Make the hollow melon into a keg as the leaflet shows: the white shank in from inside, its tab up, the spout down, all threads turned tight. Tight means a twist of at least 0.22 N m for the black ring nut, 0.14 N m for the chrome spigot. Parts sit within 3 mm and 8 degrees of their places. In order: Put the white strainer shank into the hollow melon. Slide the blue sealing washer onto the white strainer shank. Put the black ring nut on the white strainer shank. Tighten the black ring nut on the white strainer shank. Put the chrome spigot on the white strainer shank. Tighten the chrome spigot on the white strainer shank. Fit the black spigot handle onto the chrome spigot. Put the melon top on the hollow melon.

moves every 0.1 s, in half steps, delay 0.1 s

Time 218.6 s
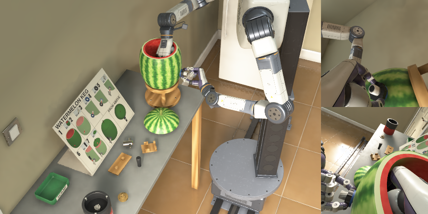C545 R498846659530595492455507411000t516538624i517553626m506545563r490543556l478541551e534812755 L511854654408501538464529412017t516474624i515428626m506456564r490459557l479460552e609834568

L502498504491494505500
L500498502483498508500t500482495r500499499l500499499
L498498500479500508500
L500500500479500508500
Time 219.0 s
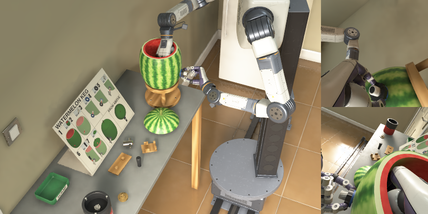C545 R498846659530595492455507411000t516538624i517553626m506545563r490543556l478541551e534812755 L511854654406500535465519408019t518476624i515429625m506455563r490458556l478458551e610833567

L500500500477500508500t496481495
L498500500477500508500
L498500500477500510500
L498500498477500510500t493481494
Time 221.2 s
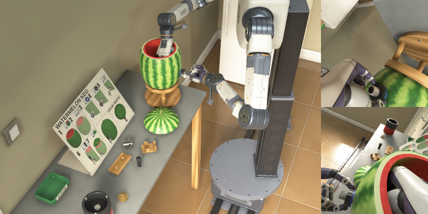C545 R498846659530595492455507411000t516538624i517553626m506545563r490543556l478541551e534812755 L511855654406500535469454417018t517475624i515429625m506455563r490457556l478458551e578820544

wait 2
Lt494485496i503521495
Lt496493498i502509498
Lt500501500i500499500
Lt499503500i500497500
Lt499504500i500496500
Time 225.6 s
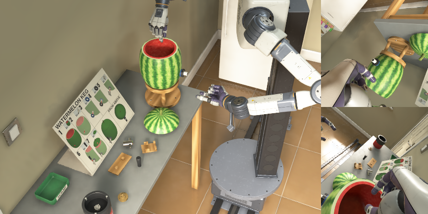C545 R487806663505600498465500406012t515528624i515566625m507544574r490540566l479539560e521792755 L528835594406500535469453417032t515486624i515421625m506456574r490459565l478461560e641792548

L500500500
hold
hold
B500501499
B502505496
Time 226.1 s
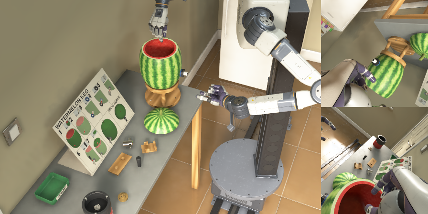C545 R487806663505600498465500406012t515528624i515566625m507544574r490540566l479539560e522792755 L528835594406500535469453417032t515486624i515421625m506456574r490459565l478461560e641792548

B505511492
B507519487
B510526481
B513533476
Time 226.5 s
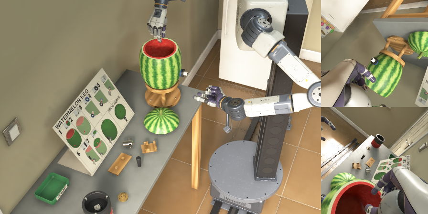C545 R484806661505600498461500408012t515528624i515566625m507544574r490540566l479539560e522792751 L523835591408500539466453419032t515486624i515421625m506456574r490459565l478461560e633792540

B514539472
B515545468
B516550464
B516555461
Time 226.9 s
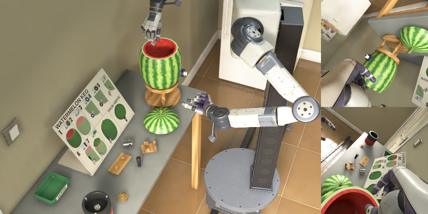C545 R476806653504600497452500413012t515528624i515566625m507544574r490540566l479539560e523792740 L506835579413500549457453423032t515486624i515421625m506456574r490459565l478461560e614792519

B516561458
B514565457
B513568455
B512571453
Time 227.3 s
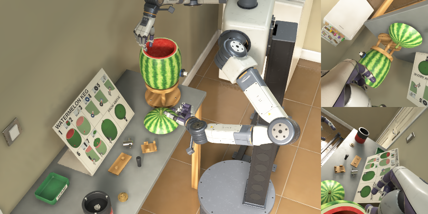C545 R468806643504600497442500419012t515528624i515566625m507544574r490540566l479539560e525792723 L490835566419500558448453428032t515486624i515421625m506456574r490459565l478461560e587792492

B509572452
B506572452
B503571453
B501569454
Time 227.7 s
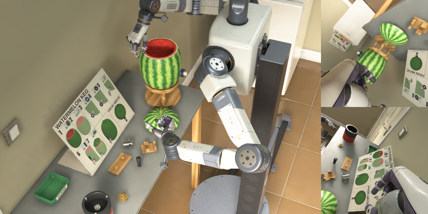C545 R461806630504600496431500428012t515528624i515566625m507544574r490540566l479539560e529792701 L471835551428500569439453436032t515486624i515421625m506456574r490459565l478461560e557792464

B499566456
B497563457
B495559460
B493553464
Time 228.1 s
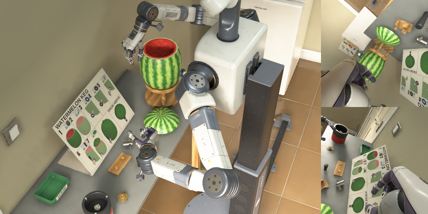C545 R456806619503600496422500437012t515528624i515566625m507544574r490540566l479539560e533792681 L457835539437500578431453445032t515486624i515421625m506456574r490459565l478461560e530792442

B492548467
B493542471
B494535476
B494527481
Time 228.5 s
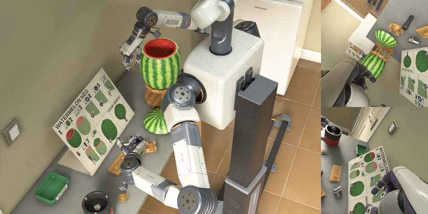C545 R454806610503600496417500444012t515528624i515566625m507544574r490540566l479539560e536792666 L448835531445500583426453451032t515486624i515421625m506456574r490459565l478461560e512792428

B494520485
B496513491
hold
hold
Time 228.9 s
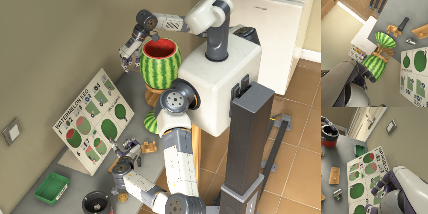C545 R454806607503600496415500447012t515528624i515566625m507544574r490540566l479539560e537792660 L445835528447500585425453453032t515486624i515421625m506456574r490459565l478461560e507792423

hold
hold
hold
hold
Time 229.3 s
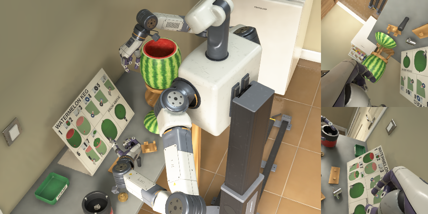C545 R454806608503600495415500447012t515528624i515566625m507544574r490540566l479539560e537792660 L445835529447500585425453453032t515486624i515421625m506456574r490459565l478461560e507792423

hold
hold
hold
R508522493501494502500t500496500i500504500
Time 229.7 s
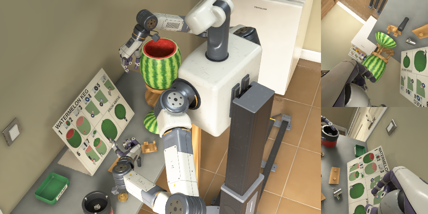C545 R454806608503600496415500447012t515528624i515566625m507544574r490540566l479539560e537792660 L445835528447500585425453453032t515486624i515421625m506456574r490459565l478461560e507792423

R515548482504486502500t500490500i500509500
R523578472507478503500i500509500
R527598463508472505500
R526612458507468508500
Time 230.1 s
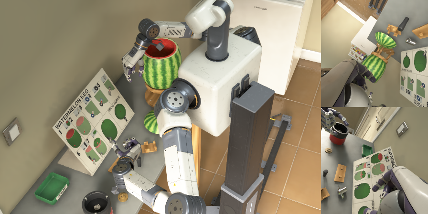C545 R458821602501600500424500435025t515519624i515575625m507544574r490540566l479539560e542800658 L445835528447500585425453453032t515486624i515421625m506456574r490459565l478461560e507792423

R522618456508462509500
R516618457509458511500
R508620455510456513500
R495618456510452517500
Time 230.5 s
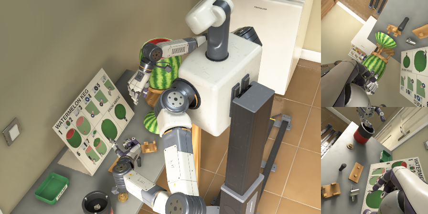C545 R461847593492600506447501415026t515518624i515575625m507544574r490540566l479539560e545810653 L445835528447500585425453453032t515486624i515421625m506456574r490459565l478461560e507792423

R483614457512448521500
R467604461513446522500
R453588468513446525500
R434566477514446527500
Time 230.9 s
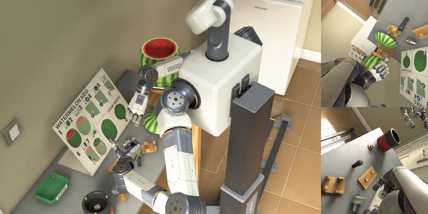C545 R454869585473596508484504401026t515518624i515575625m507544574r490540566l479539560e539817644 L445835528447500585425453453032t515486624i515421625m506456574r490459565l478461560e507792423

R425556485514448527500
R435564490510462520500
R457576495506476513500
R481568500504488507500
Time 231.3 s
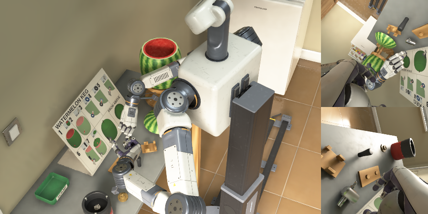C545 R440883582458591505511510401026t515518624i515575625m507544574r490540566l479539560e528819634 L445835528447500585425453453032t515486624i515421625m506456574r490459565l478461560e507792423

R496550500
R502526499
R502510499
hold
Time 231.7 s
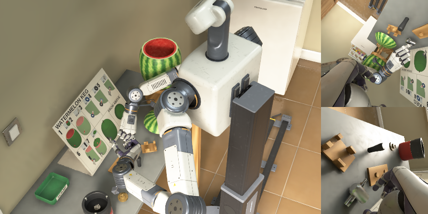C545 R440890582457590505513512402026t515518624i515575625m507544574r490540566l479539560e527821631 L445835528447500585425453453032t515486624i515421625m506456574r490459565l478461560e507792423

hold
R502510499500502500500
R502524496
R502530496498502501500
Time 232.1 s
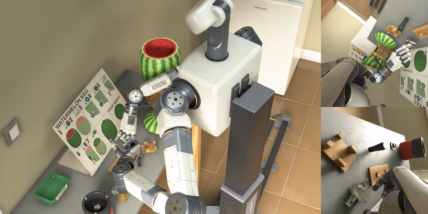C545 R440893582457590505512512401026t515518624i515575625m507544574r490540566l479539560e527822629 L445835528447500585425453453032t515486624i515421625m506456574r490459565l478461560e507792423

R501528497
R500524500
R499520498
R500512500
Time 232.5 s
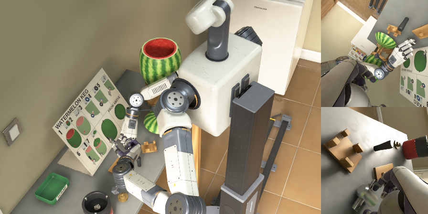C545 R440898582457590505512511401026t515518624i515575625m507544574r490540566l479539560e527824627 L445835528447500585425453453032t515486624i515421625m506456574r490459565l478461560e507792423

hold
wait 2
Rt500505500i500495500
hold
Rt500505500i500495500
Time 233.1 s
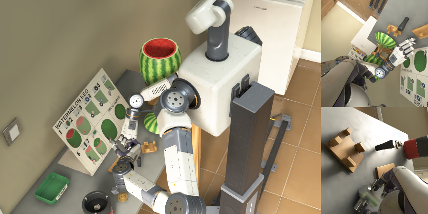C545 R440898582457590505512511401023t515520624i515573625m507544574r490540566l479539560e527824626 L445835528447500585425453453032t515486624i515421625m506456574r490459565l478461560e507792423

Rt500504500i500495500
Rt500503500i500495500
Rt500503500i500495500
Rt500503500i500495500
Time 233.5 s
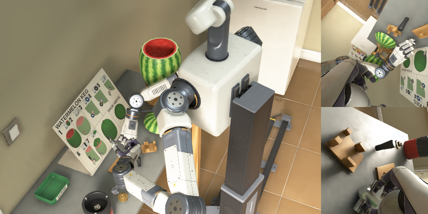C545 R440898582457590505512511401015t515525624i515567626m507544574r490540566l479539560e527824626 L445835528447500585425453453032t515486624i515421625m506456574r490459565l478461560e507792423

Rt500499500i500499500
Rt501506499i501493498r500500499l500500499
Rt501513497i502487496m500500497r500500497l501500497
Rt501518496i502484495
Rt501517495m500500497r500500497
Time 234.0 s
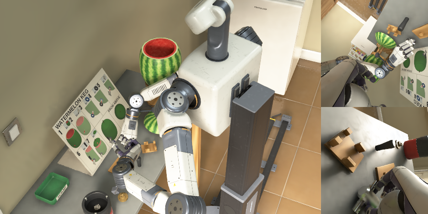C545 R440898582457590505512511401013t515526624i516565625m507544571r490540564l479539557e527824626 L445835528447500585425453453032t515486624i515421625m506456574r490459565l478461560e507792423

R500498500t501517495i502484495m500500497r500500497l501500497
R500492500m500500497
R500482500i503483495m500500497r500500497
R500470500m500500497r500500497l500500498e498486520
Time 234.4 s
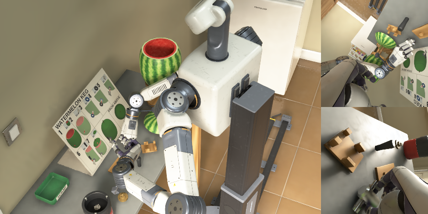C545 R440897582457590505511511401013t515527624i515565625m507544568r491540561l480539555e528823627 L445835528447500585425453453032t515486624i515421625m506456574r490459565l478461560e507792423

R499456498
R499446498m500500497r499501497l500501498
R500440500
R500448500
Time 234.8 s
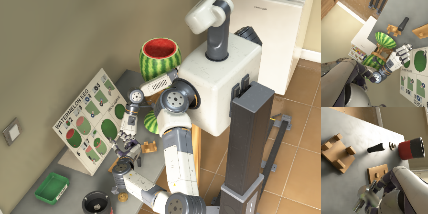C545 R440887582456590505511511401012t515527624i516565625m507544565r490541558l479540553e528819633 L445835528447500585425453453032t515486624i515421625m506456574r490459565l478461560e507792423

R500464500t502516496m500501498r500501499l500501499
R500482500
R500494500
Rr500501499l500501499
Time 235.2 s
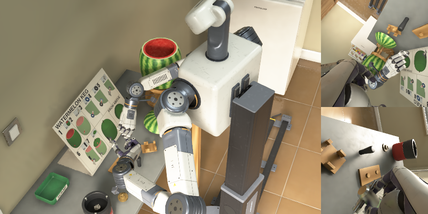C545 R440881582456590505511511401013t515527624i516565625m507545563r490541557l479541551e528818635 L445835528447500585425453453032t515486624i515421625m506456574r490459565l478461560e507792423

hold
R504502500
R523506500493502500500
R549512500484504500500
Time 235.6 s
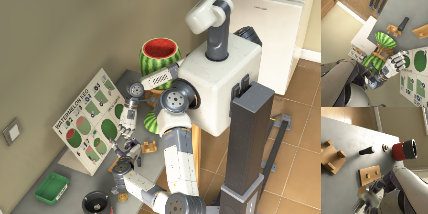C545 R443882581457590502511507401013t515527624i516565625m507545563r490542556l478542551e530819636 L445835528447500585425453453032t515486624i515421625m506456574r490459565l478461560e507792423

R580516505473506502500
R605518507465508505500
R623516510458510504500
R627510512452512506500
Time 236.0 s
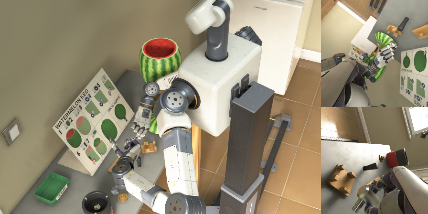C545 R463885582454588485505485401013t515527624i516565625m507545563r490542556l478542551e554826641 L445835528447500585425453453032t515486624i515421625m506456574r490459565l478461560e507792423

R627504517448512506500
R626496519445512505500
R622486524443512506500
R615476528440514506500e615492474
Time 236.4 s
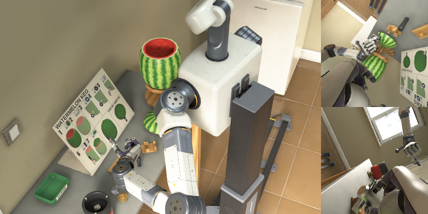C545 R489883585448574457498449414013t515527624i516565625m507545563r490542556l478542551e585828638 L445835528447500585425453453032t515486624i515421625m506456574r490459565l478461560e507792423

R607466531440514506500e596486477
R595454534440514506500e583490466
R584442538439514507500e575500450
R574434542440514509500e565506437
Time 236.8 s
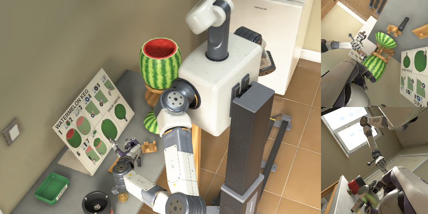C545 R512870593439544434493414449013t515526624i516564625m507545563r490542556l478542551e605826631 L445835528447500585425453453032t515486624i515421625m506456574r490459565l478461560e507792423

R560428541443512506500e553508433
R546426538449510505500e539510434
R529440529461508505500e527510444
R517458520474506504500e515510458
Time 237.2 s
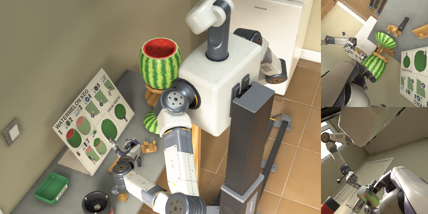C545 R520857599433521429494403477013t515526624i516564625m507545563r490542556l478542551e614827618 L445835528447500585425453453032t515486624i515421625m506456574r490459565l478461560e507792423

R506476510e506506475
R500492504496500500500e499504491
Re497502499
R500500500498500501500
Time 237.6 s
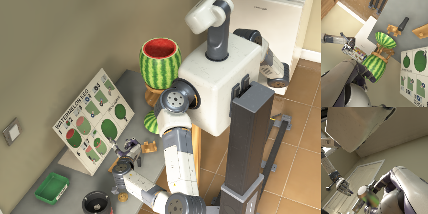C545 R521853601432517429494402483013t515526624i516564625m507545563r490542556l478542551e615828615 L445835528447500585425453453032t515486624i515421625m506456574r490459565l478461560e507792423

hold
B501499500
B503491496
B506477489
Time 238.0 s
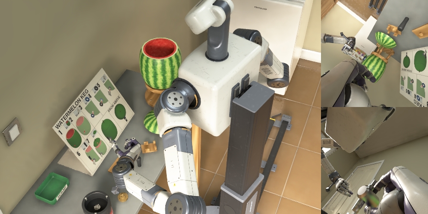C545 R522853602431516429494402483013t515526624i516564625m507545563r490542556l478542551e615828616 L445835530448500585425454454032t515486624i515421625m506456574r490459565l478461560e507792425

B510462482
B514452478
B516448477
B515453479
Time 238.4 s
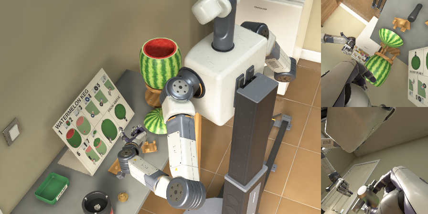C545 R534854621427516433493402484013t515526624i516564625m507545563r490542556l478542551e628828629 L454835554453500588422453458032t515486624i515421625m506456574r490459565l478461560e509792445

B513462482
B508478489
hold
Rt503518495i502485495r500501500
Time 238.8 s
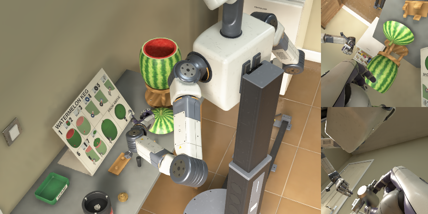C545 R542854633425516436493401484013t515526624i516564625m507545563r490542556l478542551e636828637 L459835569456500590421453461032t515486624i515421625m506456574r490459565l478461560e510792457

hold
hold
hold
hold
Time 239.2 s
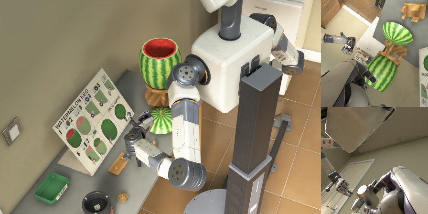C545 R541853631425516436493402484013t516526624i516564625m507545563r490543556l478542551e636828637 L458835567456500590421453461032t515486624i515421625m506456574r490459565l478461560e510792457

hold
hold
hold
Rt501518495
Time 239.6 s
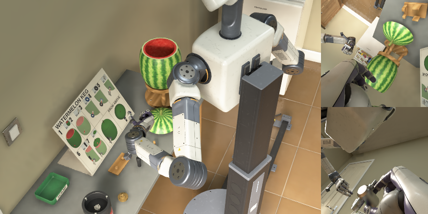C545 R541853631425516436493402484013t516526624i516564625m507545563r490543556l478542551e636828637 L458835567456500590421453461032t515486624i515421625m506456574r490459565l478461560e510792457

R501502502499500496500
R504504502502500486500e514494489
R507506500507502472500e527486480
R510510497509502458500e537476480
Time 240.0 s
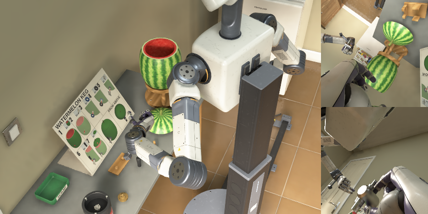C545 R542855632427525436482403482013t516526624i516564625m507545563r490543556l478542551e639826635 L459835568456500590421453461032t515486624i515421625m506456574r490459565l478461560e510792457

R512514499509504448500e547460500
R512516499510504443500e551446522
R511516502510504440500
R511516502513508440500
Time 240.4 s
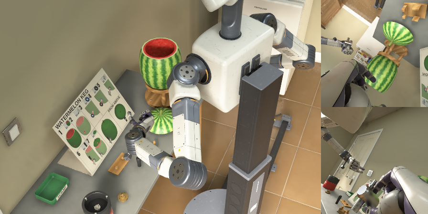C545 R545859632443557441445420476013t516526624i516564625m507545563r490543556l478542551e649816638 L459835567456500590421453461032t515486624i515421625m506456574r490459565l478461560e510792457

R510516500515514444500
R508514497519522448500
R506512498520528457500e525420556
R504508499519526468500e511426562
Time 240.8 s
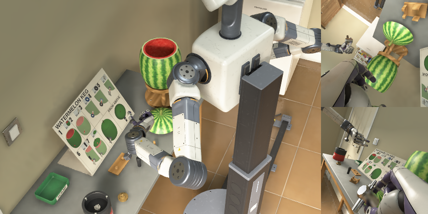C545 R548864632464584459414453480013t516526624i516564625m507545563r490543556l478542551e656800649 L459835567456500590421453461032t515486624i515421625m506456574r490459565l478461560e510792457

R501508502515520476500
R500508500514518479500
R500504500514516482500e478452564
R499500498511514492500e496484515
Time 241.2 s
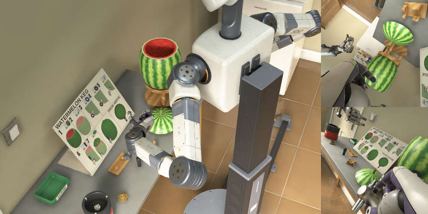C545 R548866632472591470407467486013t516526624i516565625m507545563r490543556l478542551e653789662 L459835567456500590421453461032t515486624i515421625m506456574r490459565l478461560e510792457

R499500498509512496500e519514466
R503502498509512496500
R504504502509512496500
R501504502509512496500
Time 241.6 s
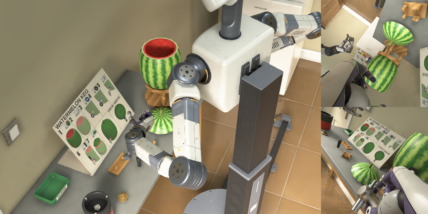C545 R548866632472594479405470492013t516527624i516565625m507545563r490543556l478542551e658793652 L459835567456500590421453461032t515486624i515421625m506456574r490459565l478461560e510792457

R500504503509512496500
R500504503509512496500e514528432
R500504503513514498500
R498506504524526505500e512536369
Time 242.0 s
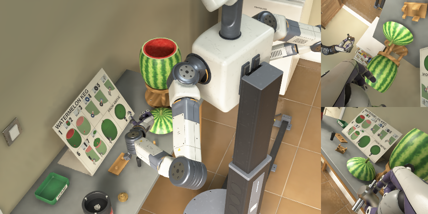C545 R548867634473596489404473499013t516527624i516565625m507545563r490543556l478542551e661800636 L458835567456500590421453461032t515486624i515421625m506456574r490459565l478461560e510792457

R498506501531536512500
R497504502535534524500t500517495
R495502506536528535500
R491502512530516547500
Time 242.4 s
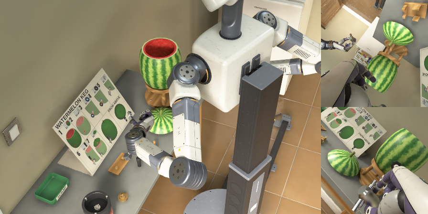C545 R547867635458589520411456513013t515527624i516565625m507545563r490543556l478542551e661804604 L459835567456500590421453461032t515486624i515421625m506456574r490459565l478461560e510792457

R488500517525504554500
R487498520518490557500
R486494521511478554500
R484492522504468549500
